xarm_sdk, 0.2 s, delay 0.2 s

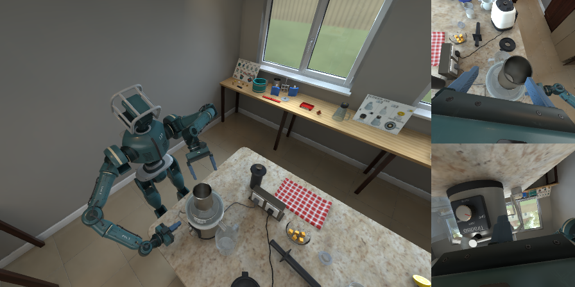R 505 -164 109, 0 96 -29, -100 0 -1, 0. L 554 33 446, 68 -21 -71, -30 -95 0, 101. Base. Camera 973 -314 1161, -51 51 -69, 73 68 -3
right.set_servo_cartesian([504.8, -164.4, 109.1, -178.9, 73.1, -88.9])
right.set_gripper_position(0)
left.set_servo_cartesian([554.3, 32.8, 445.5, -180.0, -45.2, -17.7])
left.set_gripper_position(780)
base.move(0.0, 0.0, 0.0)

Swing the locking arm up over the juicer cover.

right.set_servo_cartesian([494.5, -139.0, 135.9, -178.2, 72.7, -87.8])
left.set_servo_cartesian([567.2, 129.7, 436.9, -180.2, -49.3, -12.2])
left.set_gripper_position(711)
base.move(-0.1, 0.1, 0.0)
